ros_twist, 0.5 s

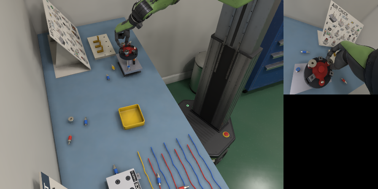R 393 -371 149, 2 1 -100, 57 -82 0, 0, tips 1 36 124, 30 58 125, 6 45 69, -10 42 62. Base. Camera 1021 448 927, -45 -48 -76, -73 68 1

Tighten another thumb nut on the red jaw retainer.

twist: {linear: {x: 0.000, y: -0.001, z: 0.001}, angular: {x: 0.00, y: 0.00, z: 0.00}}
gripper: {position: 0.000}
thumb: {thumb_x: 0.013, thumb_y: -0.004, thumb_z: -0.002}
index: {index_x: -0.008, index_y: 0.003, index_z: -0.001}
middle: {middle_x: 0.000, middle_y: 0.000, middle_z: 0.000}
ring: {ring_x: 0.000, ring_y: 0.000, ring_z: 0.000}
cmd_vel: {linear: {x: 0.000, y: 0.000}, angular: {z: 0.000}}
